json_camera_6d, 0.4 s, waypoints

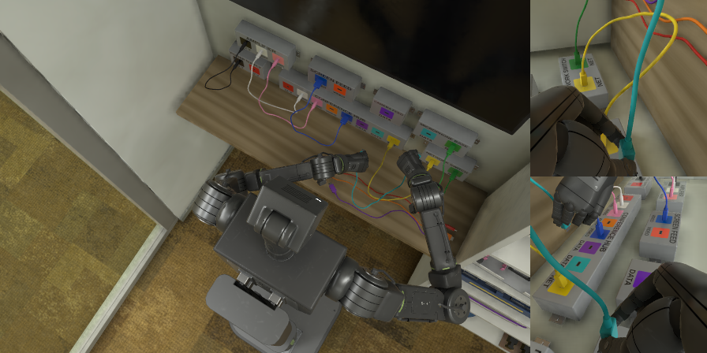R 447 -51 1440, 56 -32 77, -74 -61 29, 5, tips 11 26 104, 13 50 106, 6 38 52, -9 35 47, -18 35 43. L 320 -66 1614, 32 -47 82, -93 -33 17, 3, tips 10 -28 104, 13 -52 106, 6 -37 53, -9 -36 47, -19 -36 42. Base. Camera 2504, -7 -34 -94
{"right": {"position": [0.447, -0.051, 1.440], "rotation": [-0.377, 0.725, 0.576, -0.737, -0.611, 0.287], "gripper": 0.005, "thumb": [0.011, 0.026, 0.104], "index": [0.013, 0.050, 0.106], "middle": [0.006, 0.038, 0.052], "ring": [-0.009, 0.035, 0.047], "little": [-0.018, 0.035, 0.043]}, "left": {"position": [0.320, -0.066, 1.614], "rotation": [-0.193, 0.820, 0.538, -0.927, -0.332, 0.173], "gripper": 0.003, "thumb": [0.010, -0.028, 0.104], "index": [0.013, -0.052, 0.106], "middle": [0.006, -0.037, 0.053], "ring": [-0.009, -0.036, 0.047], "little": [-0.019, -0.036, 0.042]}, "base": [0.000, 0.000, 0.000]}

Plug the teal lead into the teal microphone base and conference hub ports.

{"right": {"position": [0.470, -0.096, 1.445], "rotation": [-0.308, 0.782, 0.541, -0.840, -0.491, 0.232], "gripper": 0.000, "thumb": [0.015, 0.048, 0.097], "index": [0.017, 0.028, 0.096], "middle": [0.006, 0.038, 0.052], "ring": [-0.009, 0.034, 0.048], "little": [-0.018, 0.035, 0.043]}, "left": {"position": [0.358, -0.116, 1.622], "rotation": [-0.297, 0.791, 0.535, -0.849, -0.475, 0.232], "gripper": 0.000, "thumb": [0.014, -0.051, 0.095], "index": [0.017, -0.030, 0.097], "middle": [0.006, -0.037, 0.054], "ring": [-0.009, -0.036, 0.047], "little": [-0.018, -0.035, 0.043]}, "base": [0.000, 0.000, 0.000]}
